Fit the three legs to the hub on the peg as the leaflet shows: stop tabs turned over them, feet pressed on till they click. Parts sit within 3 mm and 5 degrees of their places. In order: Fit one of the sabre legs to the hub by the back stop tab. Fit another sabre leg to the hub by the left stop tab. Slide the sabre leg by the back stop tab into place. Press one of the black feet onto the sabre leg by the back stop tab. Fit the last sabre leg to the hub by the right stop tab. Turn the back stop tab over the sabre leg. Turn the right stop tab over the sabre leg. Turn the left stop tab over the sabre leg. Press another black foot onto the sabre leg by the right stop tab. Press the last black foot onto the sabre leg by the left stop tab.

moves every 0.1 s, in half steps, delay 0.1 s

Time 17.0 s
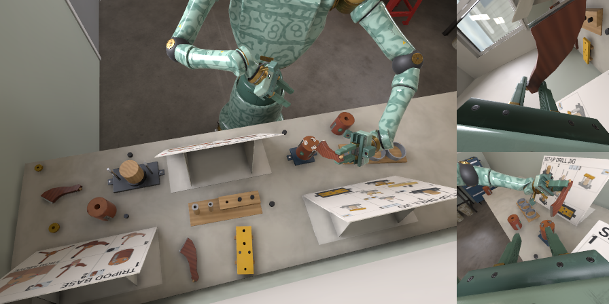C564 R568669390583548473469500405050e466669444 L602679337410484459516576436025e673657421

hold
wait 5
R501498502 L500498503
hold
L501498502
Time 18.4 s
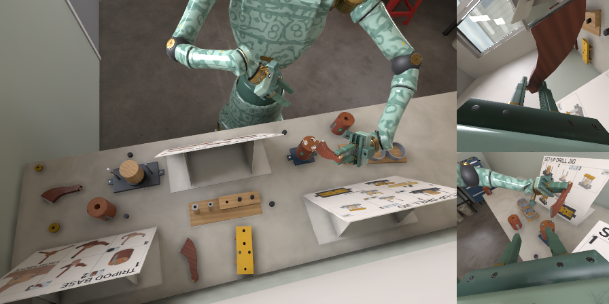C564 R568669390583548473469500405050e466669444 L602680337410484460515575436025e672657421

R500500503 L498522497500502500500
L496520498
L499514498
L500506500
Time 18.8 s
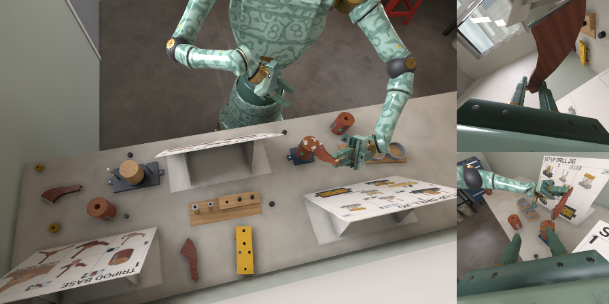C564 R568669390583548473469500405050e466669444 L602685336410484460514575436025e669660420

hold
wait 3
L498500501
L497502502
L497504502499498498500
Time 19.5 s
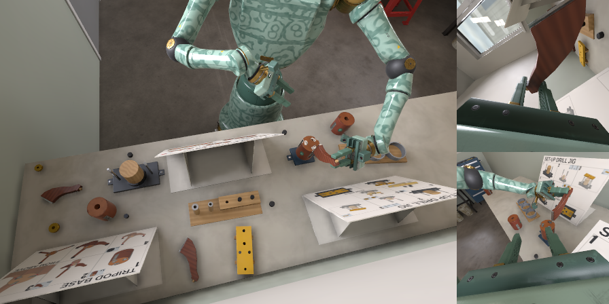C564 R568669390583548473469500405050e466669444 L601685336410484460515575436025e668660419

L500504503
L501504502500500500500
L500502503
L498502504
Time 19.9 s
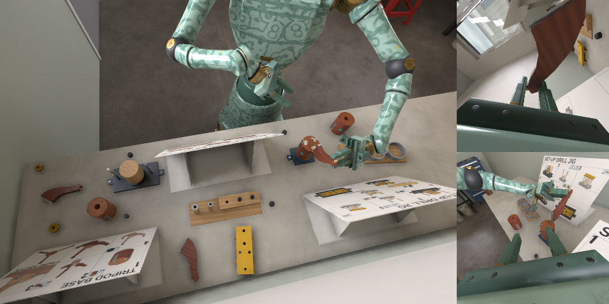C564 R568669390583548473469500405050e466669444 L601686336410484460515575436025e668661420

L500504503
L501508502
L500510500
L500506500
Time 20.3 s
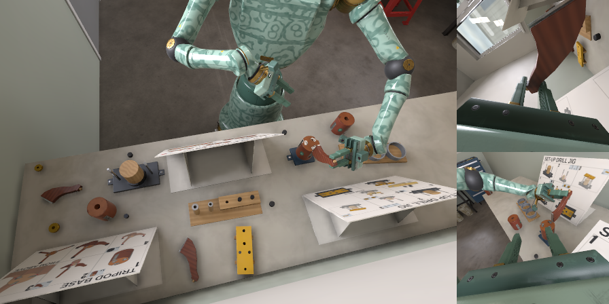C564 R568669390583548473469500405050e466669444 L601688337410484460515575436025e668662420

hold
hold
L498504501
L500510500
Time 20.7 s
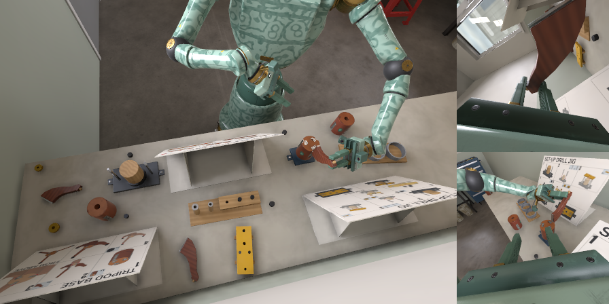C564 R568669390583548473469500405050e466669444 L601689337410484460515575436025e667662420

L500520500
L501528502
L500532500
L500532500
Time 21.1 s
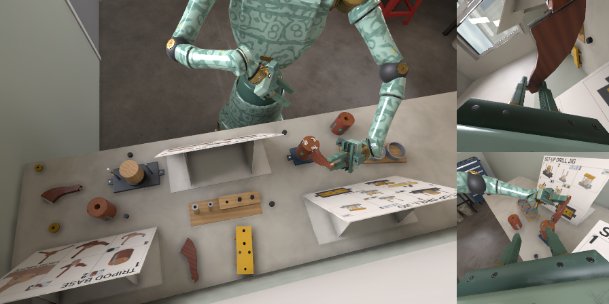C564 R568669390583548473469500405050e466669444 L601694337410484460515575436025e665665419

L498526501
L500518500
L500512500
hold
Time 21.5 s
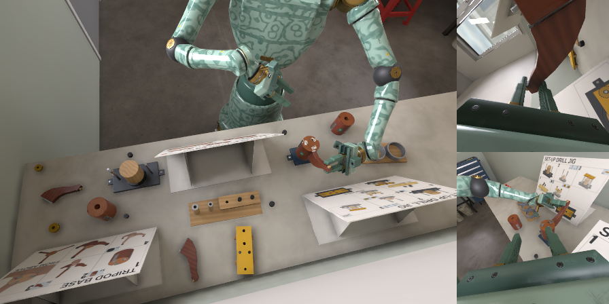C564 R568669390583548473469500405050e466669444 L601700337410484460515575436025e661668418

hold
L500500500
hold
hold
L500500503498500501525
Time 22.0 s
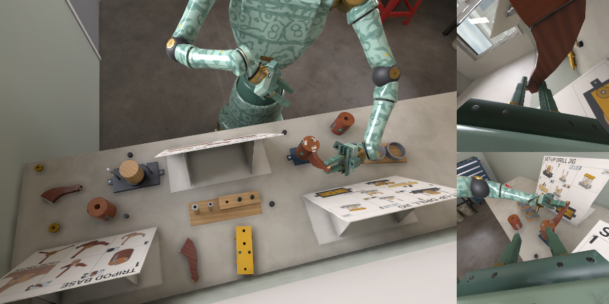C564 R568669390583548473469500405050e466669444 L601700337410484460515575436025e660669418

hold
L498500501499500498500
L500498500
hold
